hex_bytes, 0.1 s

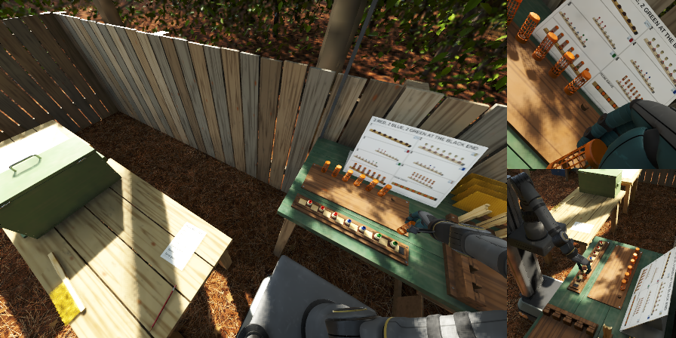R 561 598 226, 3 100 3, 52 -4 85, 17, tips 13 24 104, 20 54 105, 5 54 105. Base. Camera 725, 0 77 64, 100 0 0

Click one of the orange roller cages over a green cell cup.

7FF7AB83A800800800F93800800800800800800800800800800800800
